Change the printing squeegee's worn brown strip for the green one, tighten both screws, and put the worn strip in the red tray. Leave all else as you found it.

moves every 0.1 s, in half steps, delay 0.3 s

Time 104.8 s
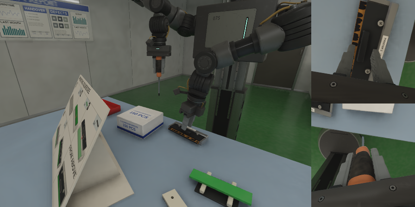C521 R505542451501600500404501529029e467441488 L534594403485598516572500569030e593498367

hold
hold
hold
L500500500500500500470
hold
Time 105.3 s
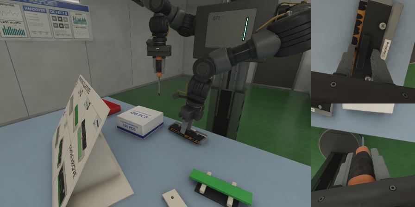C521 R505542451501600500404501529029e467441488 L534597403485598516572500569030e593500368

hold
hold
hold
hold
L502498500
L502488500
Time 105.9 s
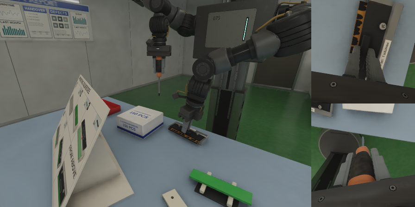C521 R505542451501600500404501529029e467441488 L534597403485598516572500569012e593500368

L500476500
L500470500
L500470500
L500480500
hold
hold
